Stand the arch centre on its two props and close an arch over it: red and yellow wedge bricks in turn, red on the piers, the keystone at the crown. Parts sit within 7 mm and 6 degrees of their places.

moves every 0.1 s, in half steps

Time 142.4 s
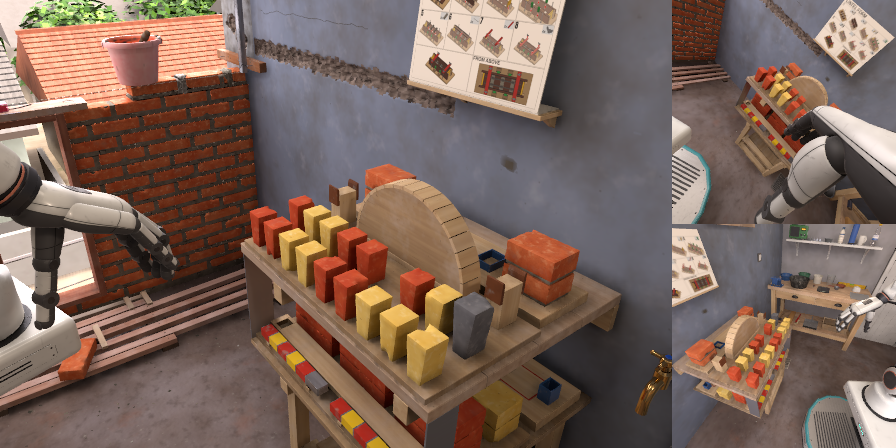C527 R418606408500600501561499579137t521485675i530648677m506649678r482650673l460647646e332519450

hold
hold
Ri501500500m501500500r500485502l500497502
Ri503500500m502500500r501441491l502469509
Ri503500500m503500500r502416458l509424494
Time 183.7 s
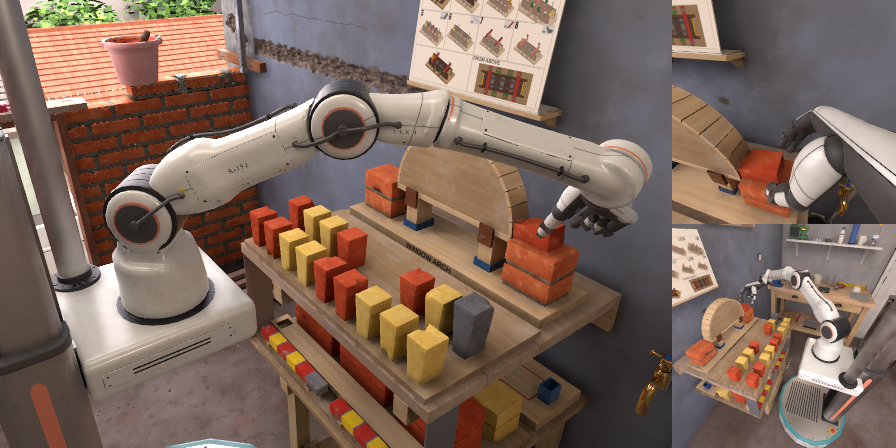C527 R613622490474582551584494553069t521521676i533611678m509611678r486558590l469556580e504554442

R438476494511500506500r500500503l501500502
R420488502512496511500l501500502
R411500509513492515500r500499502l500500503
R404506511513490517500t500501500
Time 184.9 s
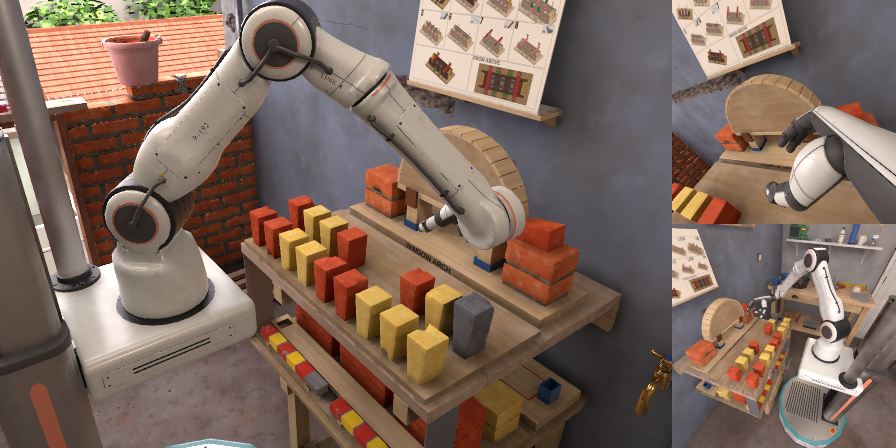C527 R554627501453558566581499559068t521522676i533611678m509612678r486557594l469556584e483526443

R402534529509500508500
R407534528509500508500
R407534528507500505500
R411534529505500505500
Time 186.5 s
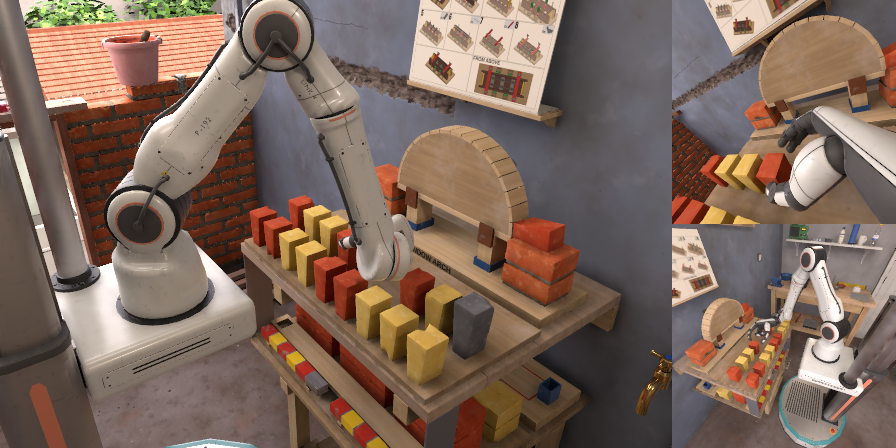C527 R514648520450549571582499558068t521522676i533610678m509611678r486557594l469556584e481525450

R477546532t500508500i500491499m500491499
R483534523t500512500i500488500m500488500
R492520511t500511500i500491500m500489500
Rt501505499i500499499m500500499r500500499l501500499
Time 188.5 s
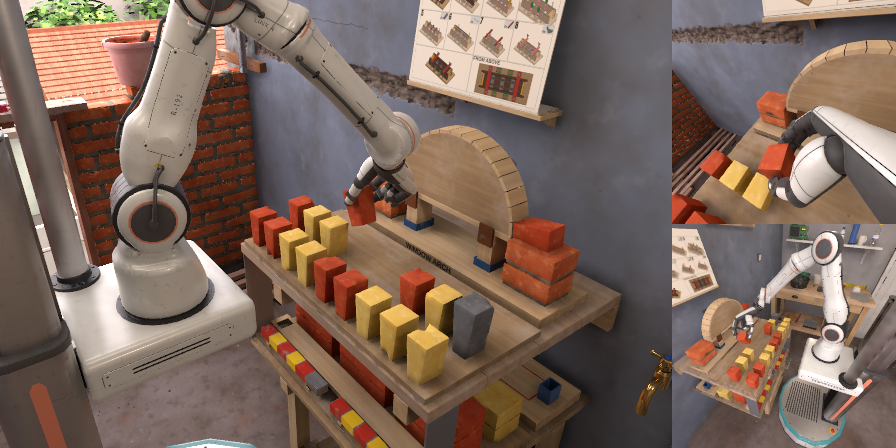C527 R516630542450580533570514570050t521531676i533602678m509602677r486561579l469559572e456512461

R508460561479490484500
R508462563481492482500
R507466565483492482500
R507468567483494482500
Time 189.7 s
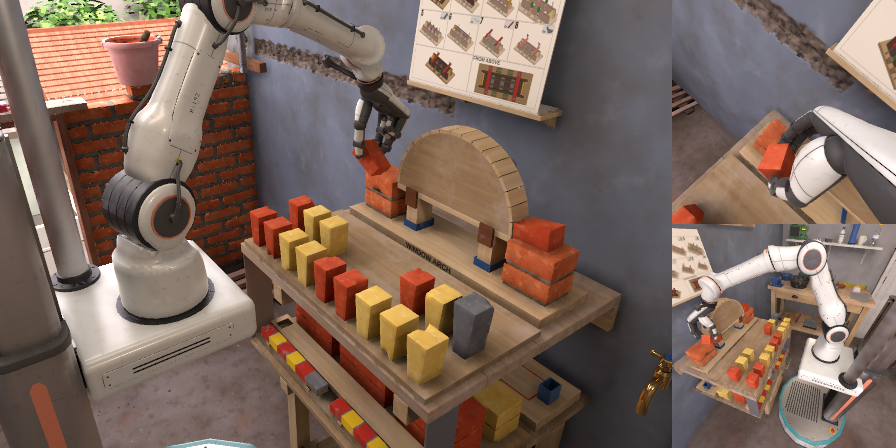C527 R522618586482598493568518571050t521531676i533602678m508602677r485561579l469560572e454518484

R513502568488502479500
R516506564488504477500
R517508556488504477500t502533491i499482496m500485495
R517512546487506475500
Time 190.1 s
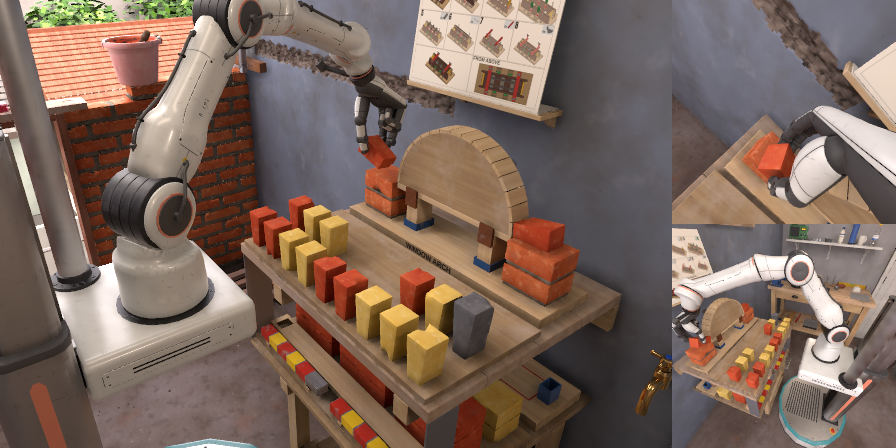C527 R527620599498598483573514567050t521531676i534602678m509602677r485561579l469560572e455526496

R519516538487508475500
R521520529487508473500
R523522517485508473500
R523526509487508473500
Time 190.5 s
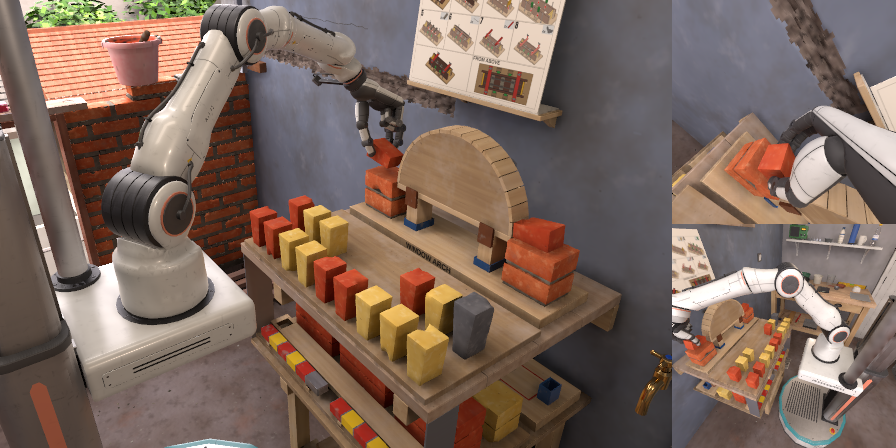C527 R532624605515595472579506561050t521531676i534602678m509602677r485561579l469560572e455535507

R524528501489508475500
R518522491491504482500
R513514488494502491500t503532492i498483496
R506506489
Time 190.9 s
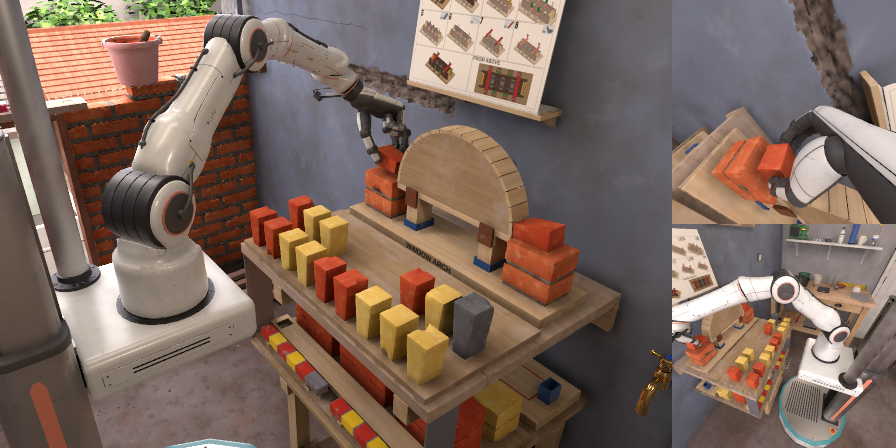C527 R537629604524591466582500558050t521531676i534602678m509602677r485561579l469560572e455539511

R504504493
hold
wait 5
R499496496
hold
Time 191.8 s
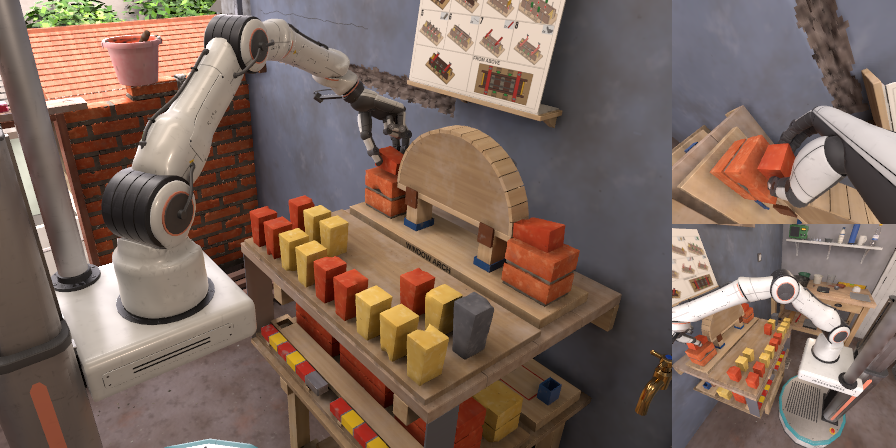C527 R537629603524591466581500558050t521531676i534602678m509602677r485561579l469560572e455539511

hold
hold
R502506492
R502514488500500498500
R505514487
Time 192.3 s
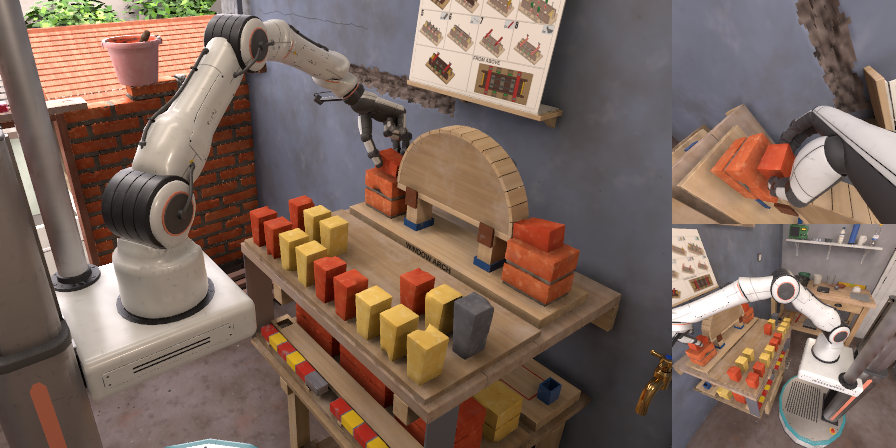C527 R537631602524591466582500558050t521531676i534602678m509602677r485561579l469560572e455539511

R504508489
R504504493
R501502494
hold
Rt503533491
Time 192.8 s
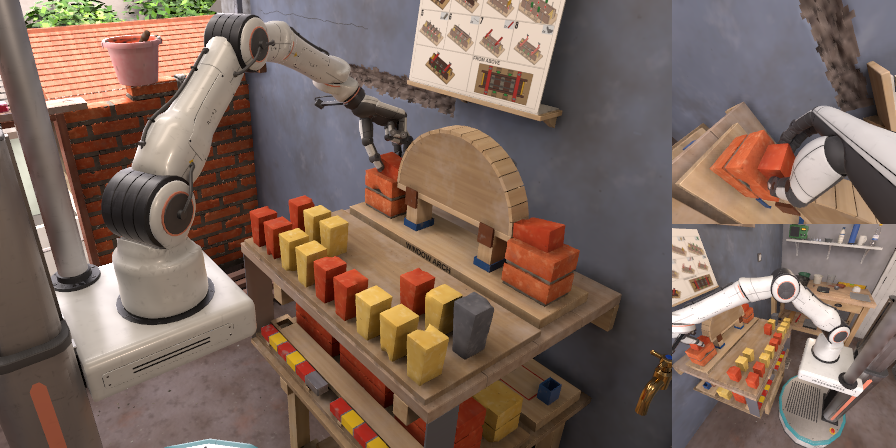C527 R538633601524591466581500558050t521531676i534602678m509602677r485561579l469560572e455539511

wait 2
R501502496t501517497i499491498m500492498
Rt500500501i500499500m500499500l500500501
Rt500499500i500501500m500501500l500500501
R498504498t500499500i500502500m500502500l501500500
R498502498t501499499i500503500m500502500l501500500
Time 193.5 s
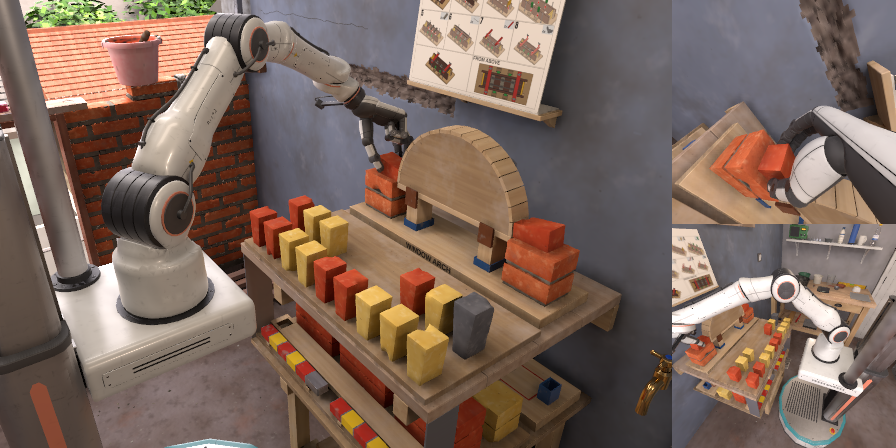C527 R538633601524591466582500558054t521528677i534603678m509604678r485561579l468560572e456539511

R498496498t501498500i500503500m500503500
R493484507500500498500t501492500i500507500m500508500r501497504l501497503
R487470512501500496500t500494500m500507500r501495505l500498504
R487460505499500494500m500504500r500499507l501497508
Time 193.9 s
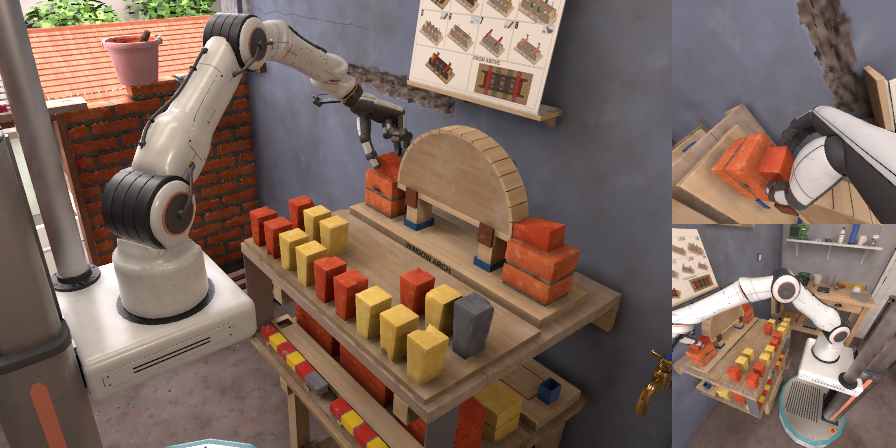C527 R536630602526591466582499558067t521522677i534610678m509611678r486558583l469557575e454538511

R492456488498500489500r500499505l500500505
R489458465496500487500l501500503
R483466444493500486500r500500503l501500502
R470474427488502489500r500500503l501500502
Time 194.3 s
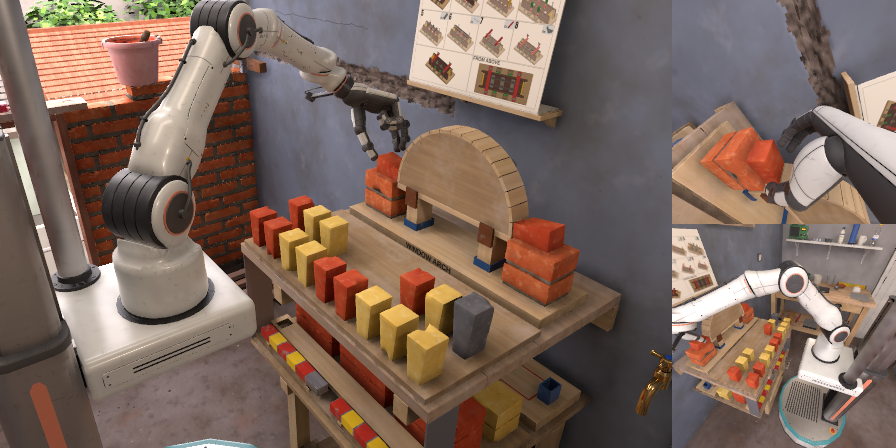C527 R534621596534587464581493558069t521521676i534611678m509612678r486557588l469557580e450531506

R457488418485502493500r500500503l500500502
R449500410481502494500r500500503l500500502
R445508409480502496500r500500503l500500502
R442516411480502496500r500500503
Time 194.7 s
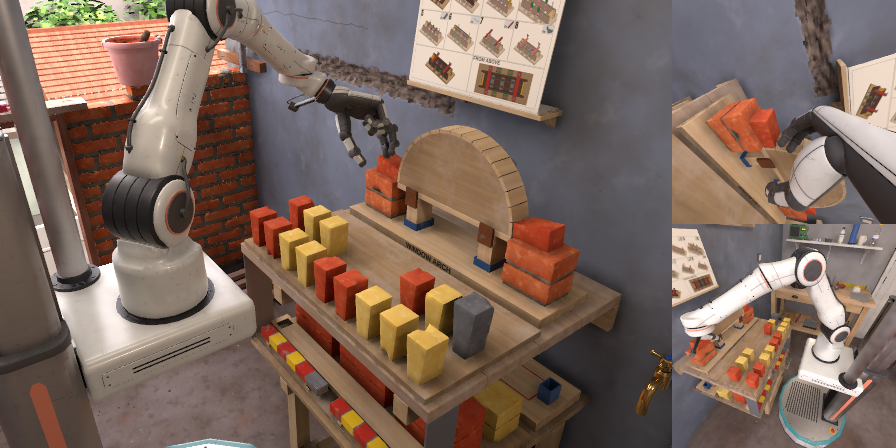C527 R524620578538581455581495558069t521521676i534611678m509612678r486557592l469556583e443521496

R444518411479502494500l501499501
R446522412481502494500l501499501
R447524410481502494500
R449526410483502495500
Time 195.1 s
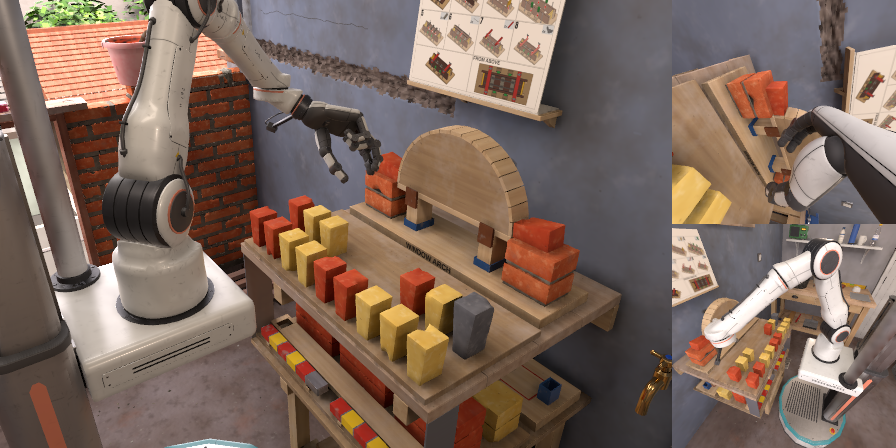C527 R512624558542572445581498559069t521521676i534611678m509612678r486557594l470556584e437516489

R447528408485502493500
R447528408489502494500
R449528410491502496500
R449528406490504498500
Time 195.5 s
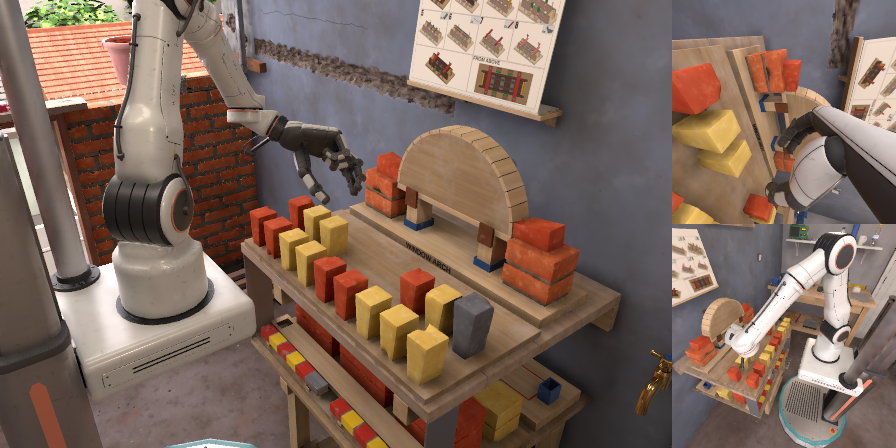C527 R501629539546565440581498559069t521521676i534611678m509612678r486557594l470556584e432512482

R451528411492502498500
R449530410494502499500
R450530413494502501500
R460530427494502501500
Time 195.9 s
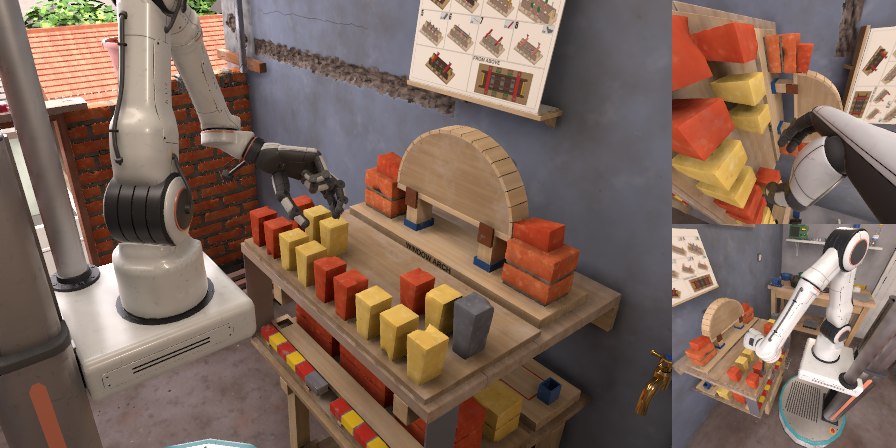C527 R490635520547562437581498559069t521521676i534611678m509612678r486557594l470556584e428509475

R469528441
R480524459
R490518478
R496512491
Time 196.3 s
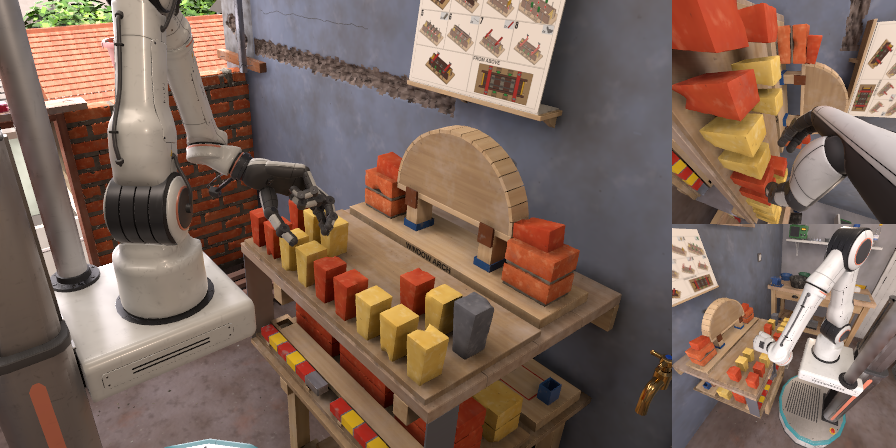C527 R485640511547561436581499559069t521521676i534611678m509612678r486557594l470556584e427509475

R499508496
hold
hold
hold
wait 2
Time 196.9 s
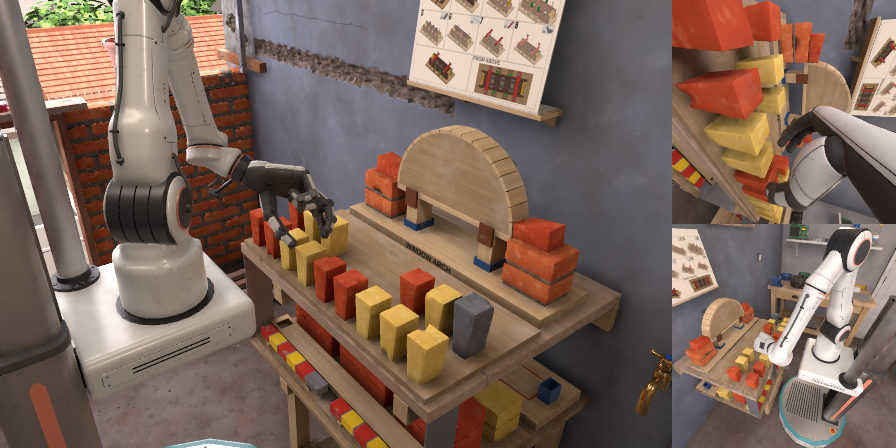C527 R485641510546561436581500558069t521521676i534611678m509612678r486557594l470556584e427509476

R502502500
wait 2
R502500498
hold
R502502498
R502516500
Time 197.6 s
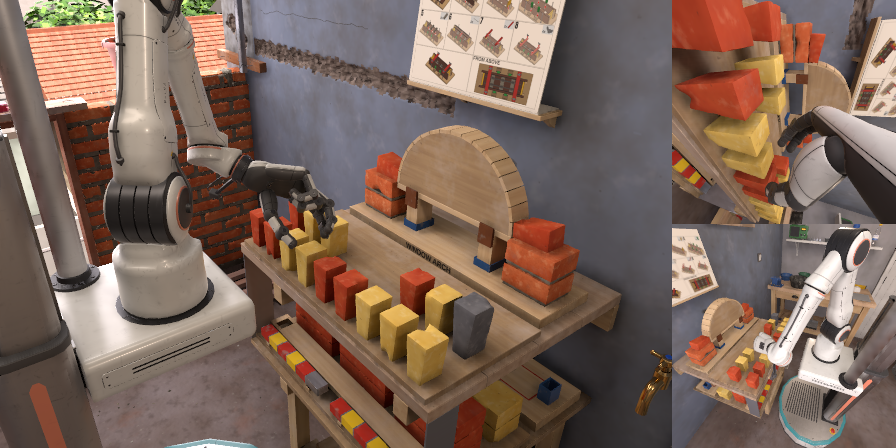C527 R485641511546561436581500558069t521521676i534611678m509612678r486557594l470556584e427510476

R502532500500502500500
R502544500
R502550498t500503500i500497500m500497500
R502544498500500500500t500509500i500491500m500492500
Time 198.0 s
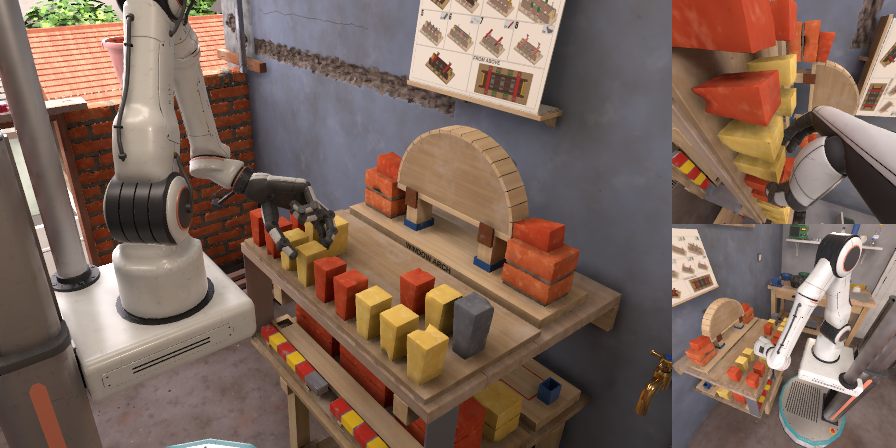C527 R485649511546561435582500557068t521522676i534611678m509611678r486557594l470556584e428514486

R502532498t500512500i500488500m500488500
R500518498t500511500i500489500m500489500
Rt500498500i499500500m499500500
Rt503513497i499494498m500495498r500500498l500500499
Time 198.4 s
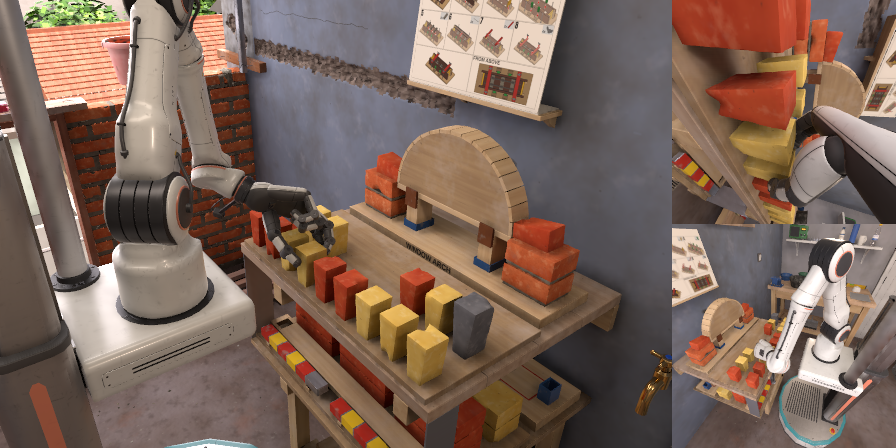C527 R485654511546560435582499557053t520528677i534602679m509603678r486557594l470556584e428516491

Rt504528493i498486496m500488495r500500496l500500496
Rt505539489i498480495m500482494r500500496l501500496
Rr500500496l501501496
R502498500t504538489i498479495m499481494r500500496l501501496
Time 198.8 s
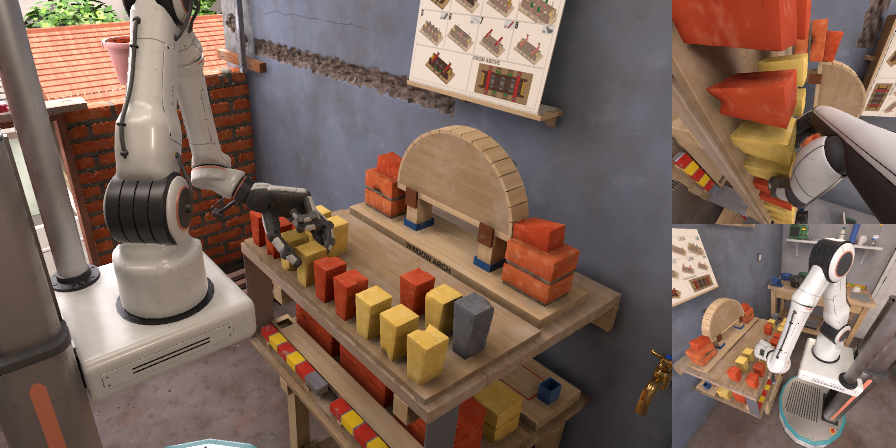C527 R485654511546561435582500557050t521531676i533602678m509602677r486557589l470556580e428516490

R504480501502500502500r500500496
R510460502503500505500r500501496l500501497
R524438501506504509500r499501496l500501497
R538422504509506516500
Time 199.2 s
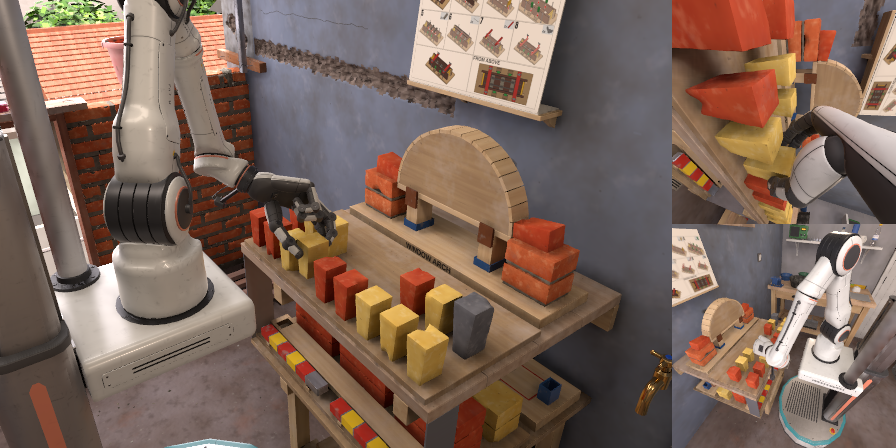C527 R488646511543564436582502557050t521531676i534601678m509601677r486557584l470557576e429511480

R556416505514506523500r499501496l500501497
R571416504517508526500
R584424498518508522500
R591432496518508520500i498480496m499483495r500502499l500501499
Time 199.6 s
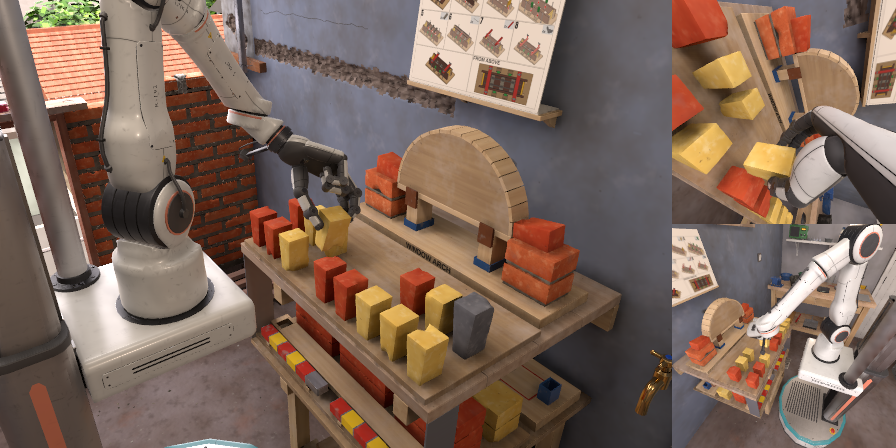C527 R501630512526577442584511552050t521531676i534601678m509601677r486558581l469559573e429506457

R596440491517506518500
R600446487516506513500t503537490r500502499
R601452484516506509500t503535490i498480495r500502499
R604456482516506509500t503534491i498481496m499483495
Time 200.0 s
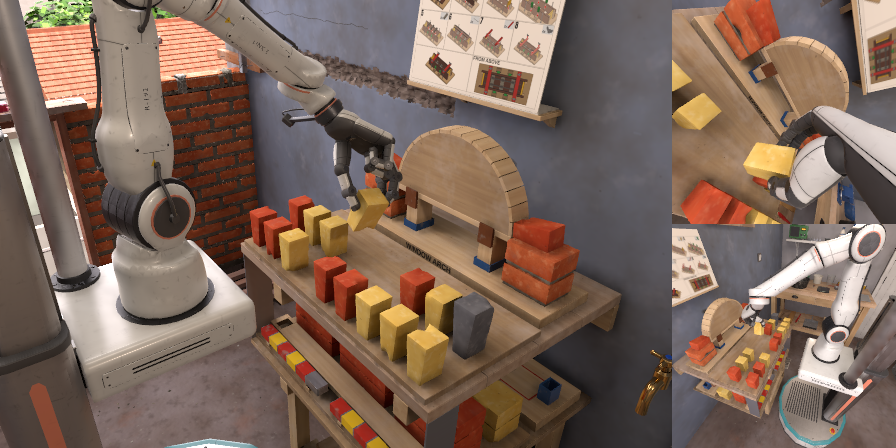C527 R521619511512586451585516550050t521531676i534602678m509602678r486560580l469559573e429505453

R604458480515506507500t502533491i498482496m500484495
R602462478515504507500t502532492i498483496m500485495
R601466475515504507500t502531492
R599470473515506505500m499486495
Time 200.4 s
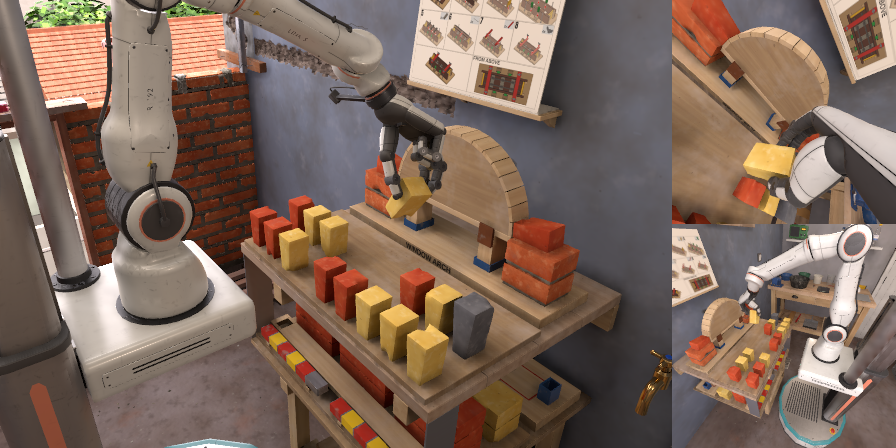C527 R543611507504592461586517548050t521531676i534602678m509602678r486561580l469559572e436506456

R597472473515506505500t502530492i498484496
R596474468517506505500
R598476467517506505500t502531492i498483496m499485495
R601476463519506506500t502533491
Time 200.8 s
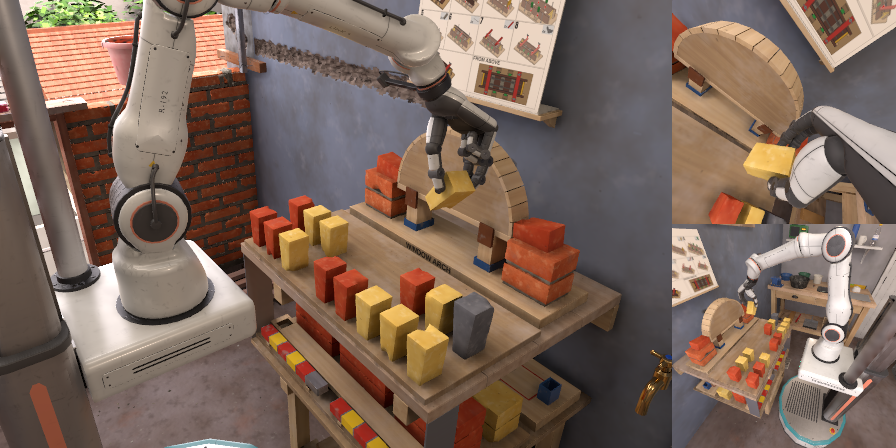C527 R564606501497596473587516546050t521531676i534602678m509602678r486561580l469559572e449509458

R601480463521504508500
R604484462523504507500
R603494465527502507500
R604502470531500508500
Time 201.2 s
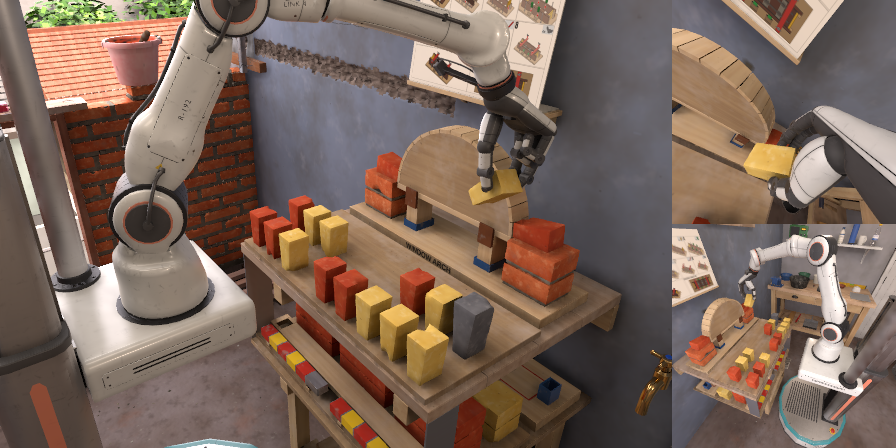C527 R585602495490599490587514547050t521531676i534602678m509602678r486561580l469559572e467516457

R598516479535498509500
R588530489535496507500
R573540500535494507500
R564546507534492505500
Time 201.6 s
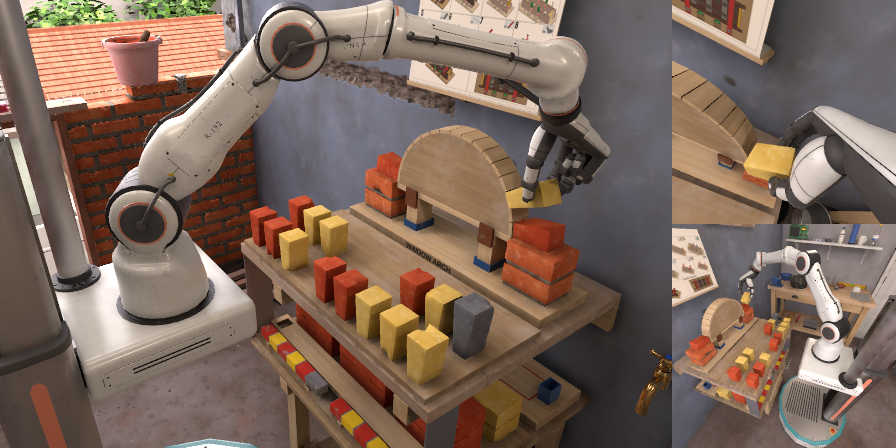C527 R604607493482597514585508553050t521531676i534602678m509602678r486561580l469559572e488532453

R547546511530492504500
R530542514524494503500
R515532515516496501500
R506524511510498502500
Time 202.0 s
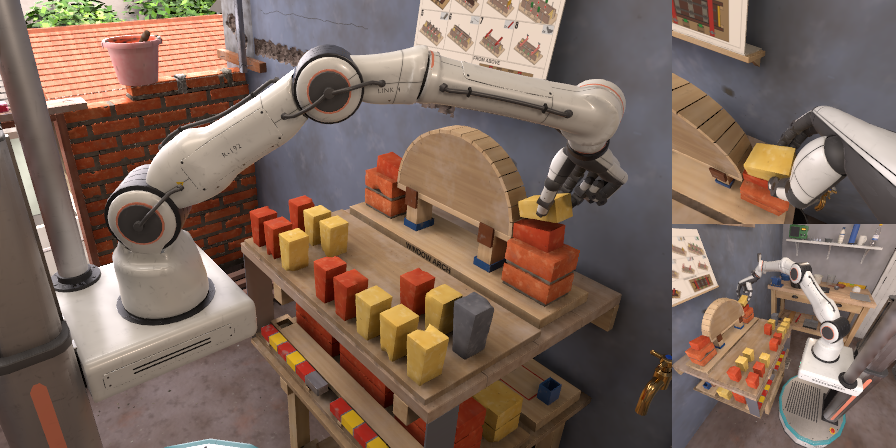C527 R612616497479593529581500558050t520531676i534602678m509602678r486561580l469559572e499545450

R501512506
R500504502
R498500500
hold
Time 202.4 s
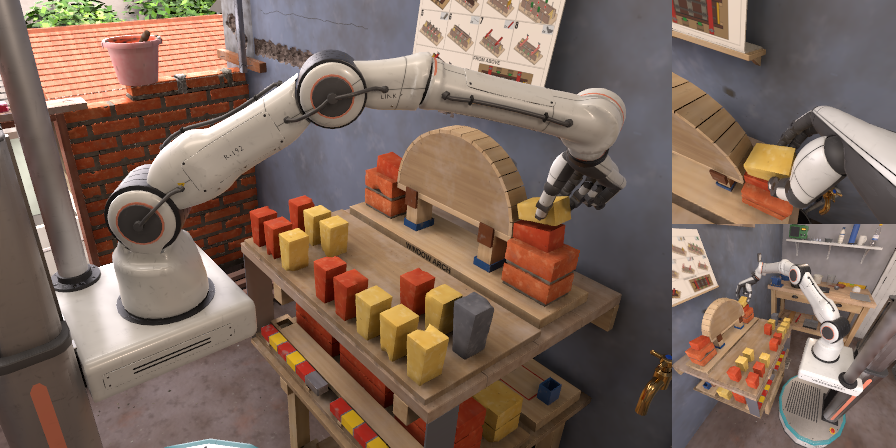C527 R612617498479593531581500558050t520531676i534602678m509602678r486561580l469559572e500546451

hold
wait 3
R499498496
hold
hold
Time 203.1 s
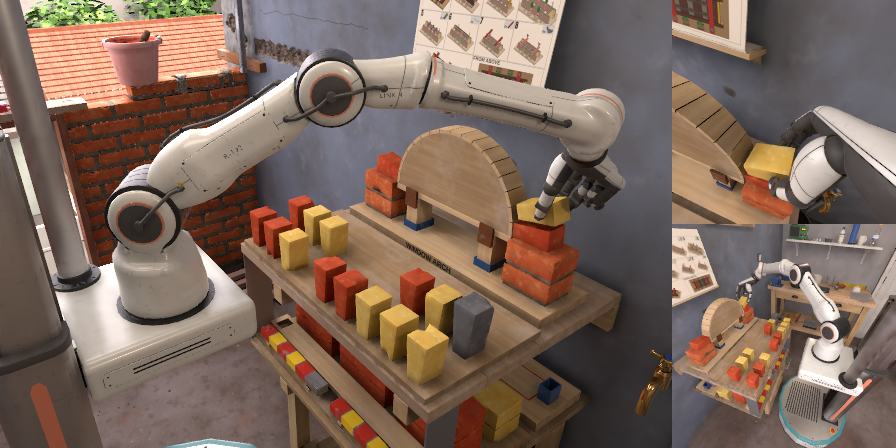C527 R612618498479593531581500558050t520531676i534602678m509602678r486561580l469559572e500546451

hold
R498506502502500500500
R495514505
R493514505504500503500
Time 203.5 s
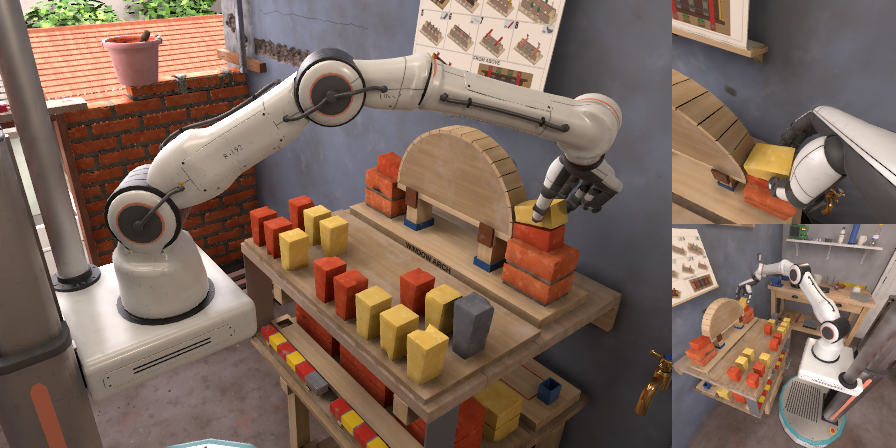C527 R611620499478592531581499558050t520531676i534602678m509602678r486561580l469559572e499546451

R496508501
R498506498
R498504498
R498502498
hold
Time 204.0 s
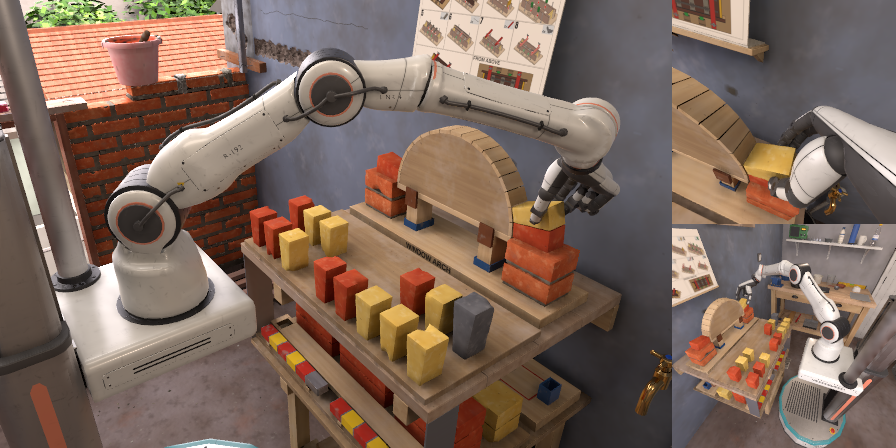C527 R610621499478592532582500558050t520531676i534602678m509602678r486561580l469559572e499546451

hold
R500504498t502517497i499491498m500492498
Rt500501500i500499500m500499500
Rt500499500i500501500m500501500
R498506498t500499500i500502500m500502500
R498504498t500499500i500502500m500502500
R501498496t500498500i500502500m500502500
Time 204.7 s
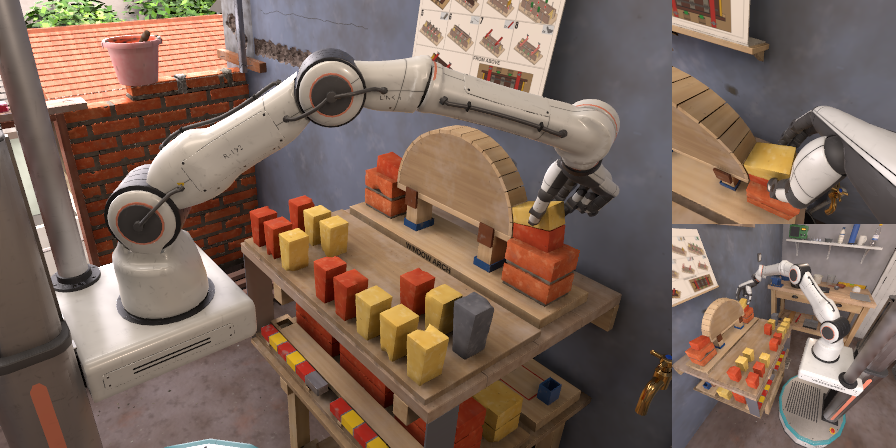C527 R610621499477592532581500558055t521528676i534605678m509605678r486561580l469559572e500546451

R511486484502502500500t500492500i500508500m500508500r500497504l501497503
R520476469502504500500t500493500i500507500m500507500r500496505l500498504
R524472454506506501500t501496500i500504500m500504500r500499507l501497508
R521474445512508502500r500499505l500500505
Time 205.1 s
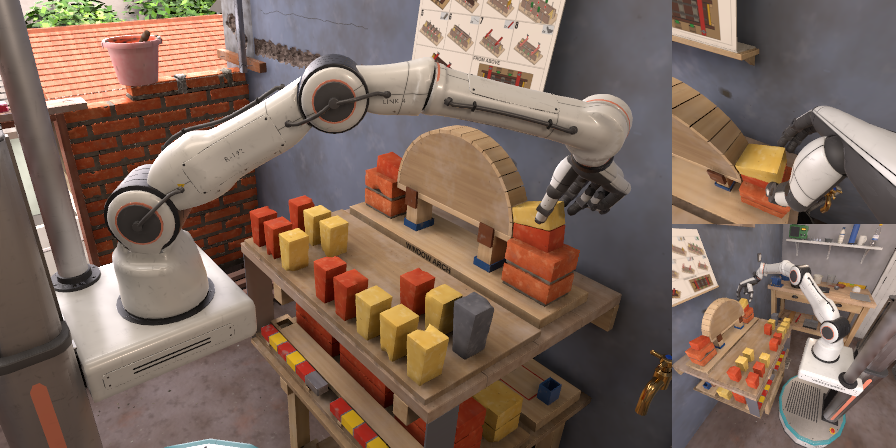C527 R614617494478591535583499556069t521522676i534611678m509612678r486558585l469557577e501548448

R505484434515508505500l501500503
R482496429515506507500r500500503l501500502
R456506424515500509500r500500503l501500502
R439510418514496511500l500500502
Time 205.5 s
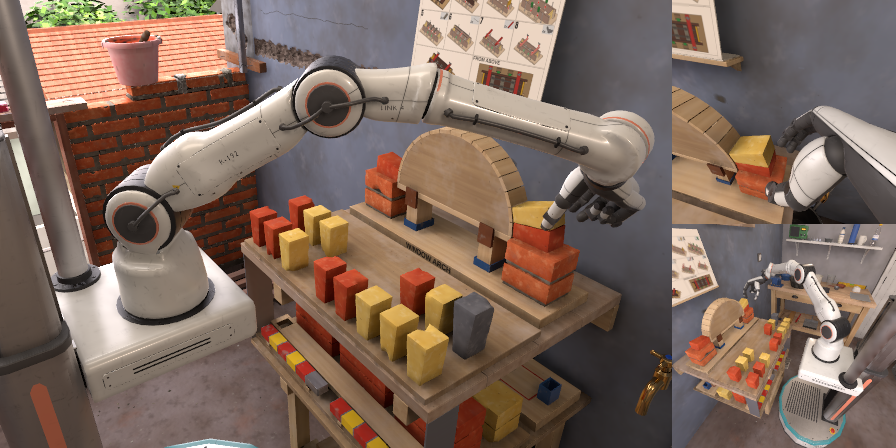C527 R610615480476586545585497552068t521522676i534611678m509611678r486558590l470556581e499546440

R429514414514494513500r500500503l500500502
R425514418512494513500r500500503l500500502
R422516421510494512500
R422516423510494510500l501499501
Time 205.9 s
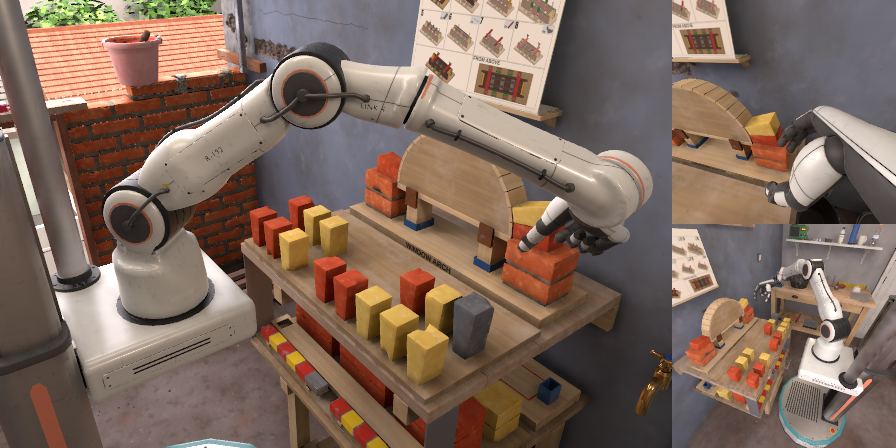C527 R594617464469580552584498554068t521522676i534611678m509611678r486558593l469556584e494540431

R420520423508494510500l501499501
R419524427508496510500
R418528431506496509500
R418534431507496507500
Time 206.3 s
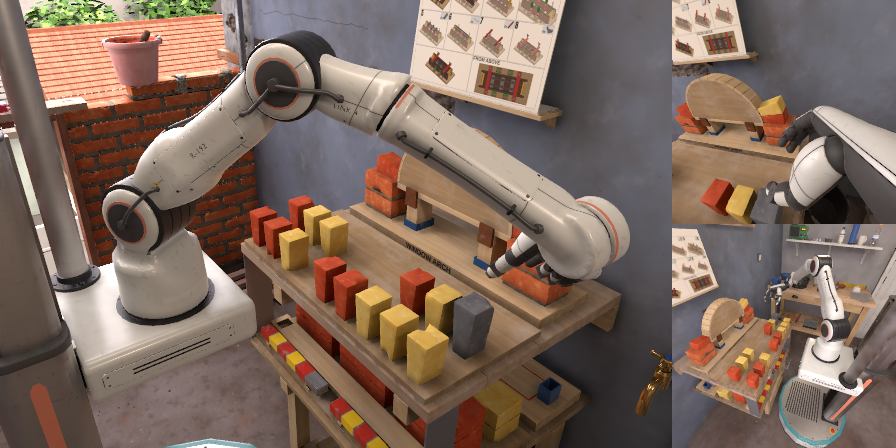C527 R576622448464574556583498556068t521522676i534611678m509611678r486557593l470555585e487535424

R419536435505496507500
R415544436503498507500
R420544443503498505500
R421548445
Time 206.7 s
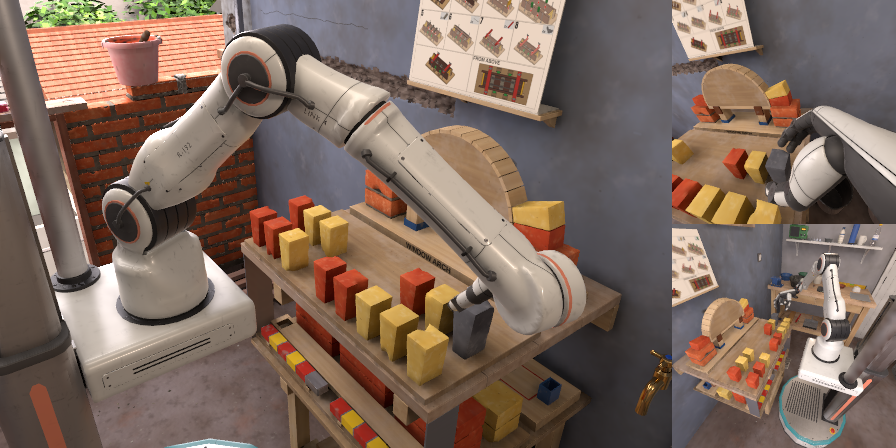C527 R558630435462572559583498555068t521522676i534611678m509611678r486557593l470555585e482533417

R432546454501496504500
R444542464
R462536478
R479524492
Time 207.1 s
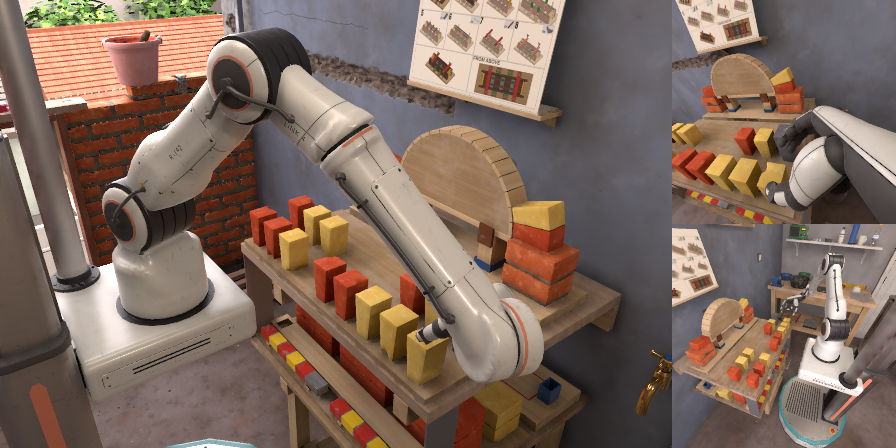C527 R546638428461571559583498556068t521522676i534611678m509611678r486557593l470555585e479533412

R493514496
R498508498
hold
R502502500
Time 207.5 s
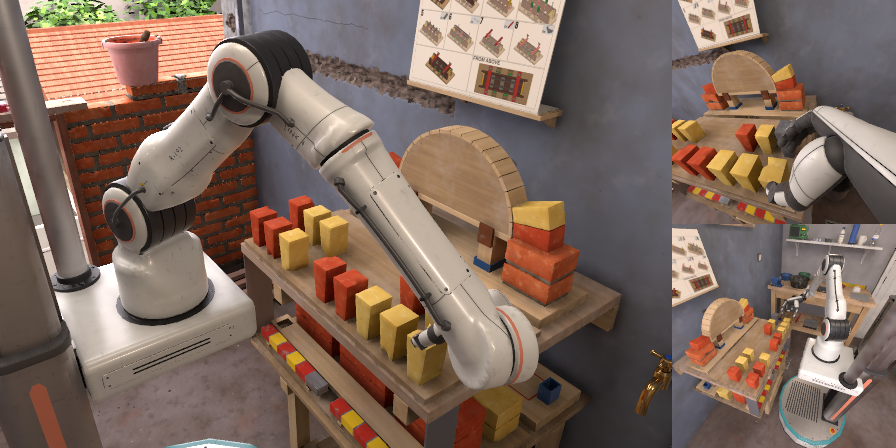C527 R545640428460571559582499557068t521522676i534611678m509611678r486557593l470555585e479534412

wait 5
R502502498
hold
hold
R499518504502498500500
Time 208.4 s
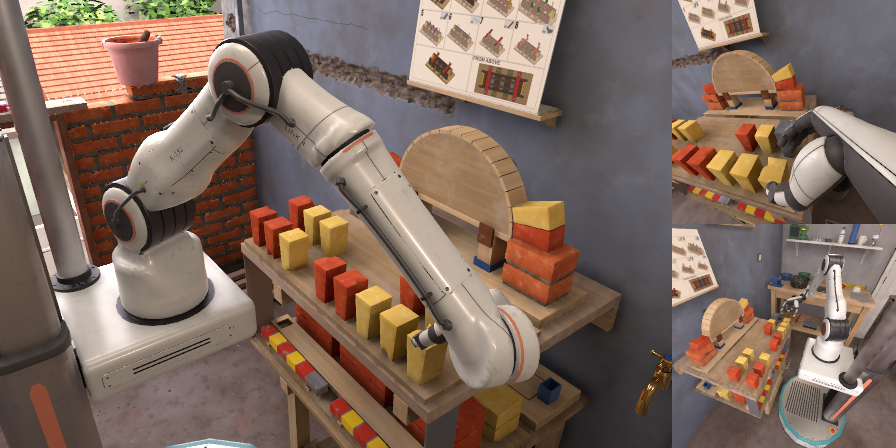C527 R545640428460571559582499557068t521522676i534611678m509611678r486557593l470555585e479534412

R494534511
R491548516
R491552516t500503500i500496500m500497500
R491548515t500508500i500491500m500491500
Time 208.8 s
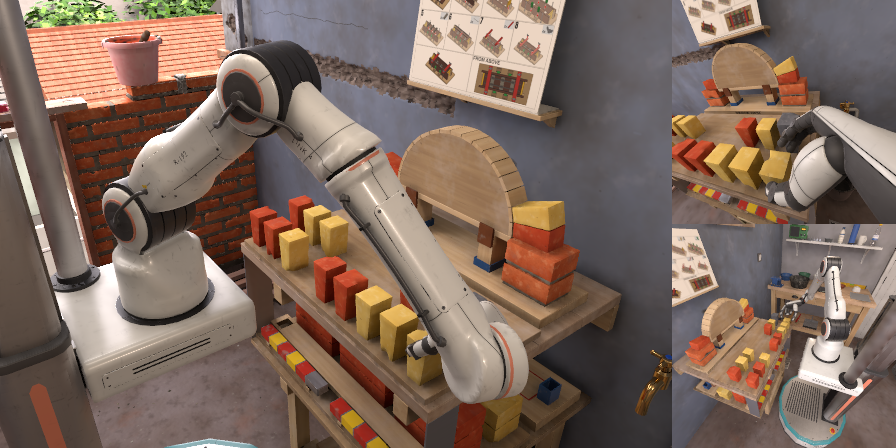C527 R543649431459570559582499558067t521522676i534610678m509611678r486557593l470555585e482537411

R492536511t500512500i500487500m500488500
R495520505t500511500i500494500m500490500
Rt500499500m500499500
Rt500513498i499492498m500494498r500500498l500500498
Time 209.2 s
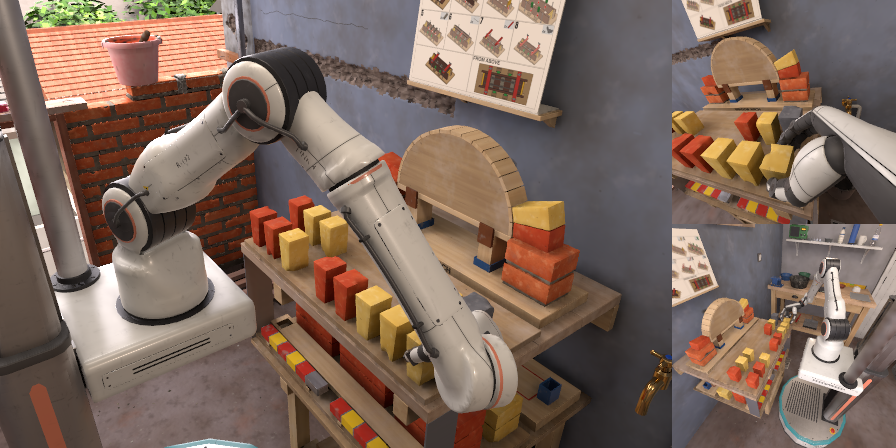C527 R542653432460570559582499557053t522528677i534602679m509602678r486557593l470555585e483538410

Rt501528493i498484496m499487495r500500496l501500496
Rt502540488i498479494m499482493
Rr499500496l501501496
R502498500t503540489i498478495m499481494r499500496l501501496
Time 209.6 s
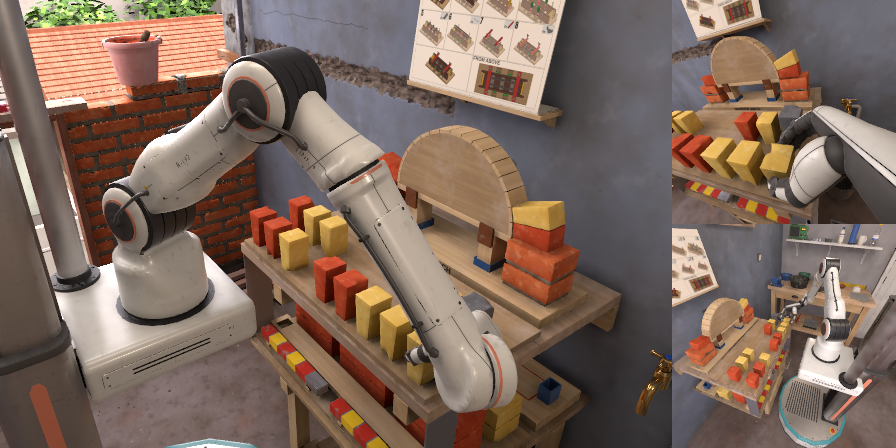C527 R542653433460570559582499557050t522530676i534601678m509601677r486557588l470556580e483538410

R502480500t503539489r500500496
R502456502r500501496l500501497
R504426509496500499500t504536490i497481495m500482494r500501496l500501497
R506406520492500498500t504533491i498482495m500484495r500501496l500501497
